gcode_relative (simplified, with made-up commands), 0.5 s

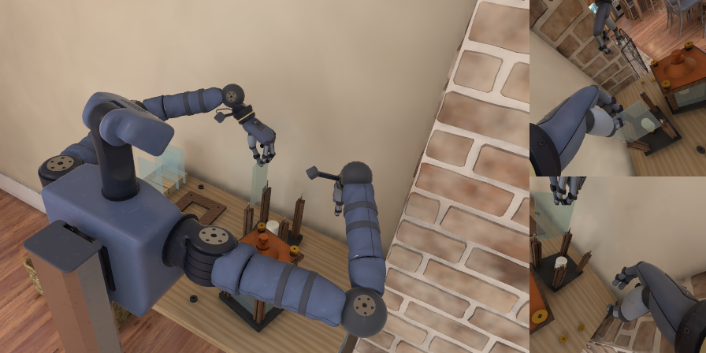R 477 -365 1204, 5 2 -100, 94 33 6, 38, tips 15 21 124, 24 73 126, 6 74 126, -10 40 66, -21 39 59. L 548 -73 1189, -3 -11 -99, -2 99 -11, 0, tips 15 -41 124, 24 -53 125, 4 -52 125, -10 -41 58, -20 -39 54. Base. Camera -450 -606 1994, 71 36 -61, 51 -86 7

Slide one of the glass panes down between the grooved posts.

T1 G91 G1 X0.0 Y0.0 Z0.0 A0.0 B0.0 C0.0 S37.9
T2 G91 G1 X0.8 Y0.3 Z-17.4 A0.0 B0.0 C0.0 S0.5
